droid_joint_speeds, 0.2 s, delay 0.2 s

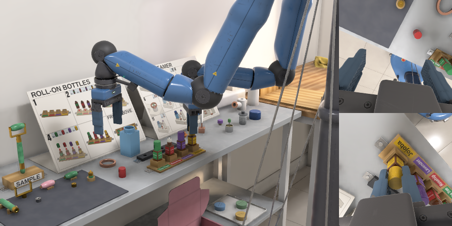R joints -27 0 99 0 -99 168, 400 -56 90, 0 0 -100, -62 79 0, 23. L joints 12 18 97 0 -115 -12, 522 309 207, 0 0 -100, 0 -100 0, 94. Torso joints 818. Base. Camera -252 1427 681, 43 -85 -31, -90 -45 -1

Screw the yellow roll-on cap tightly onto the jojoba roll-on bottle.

[0.00, -0.01, 0.01, 0.00, 0.00, 0.00, 0.60, 0.00, -0.01, 0.02, 0.00, -0.01, 0.00, 0.00, 0.000, 0.000, 0.000, 0.00]
